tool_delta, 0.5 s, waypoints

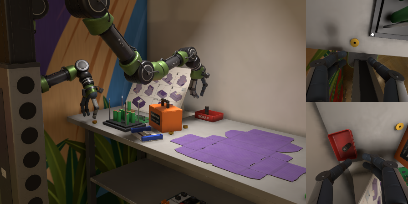R 247 341 1695, 8 99 8, -80 12 -59, 24, tips 0 -21 145, 12 20 146, -12 21 146. L -313 428 1590, -1 100 -1, 70 0 -71, 50, tips 0 34 146, 12 -33 147, -12 -33 147. Base. Camera 1285, 0 22 98, 100 -1 0

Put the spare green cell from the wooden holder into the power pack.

R402674482494500493501t500500500i500500500m500500500 L500500500500500500501t500501500i500500500m500500500 B500500500
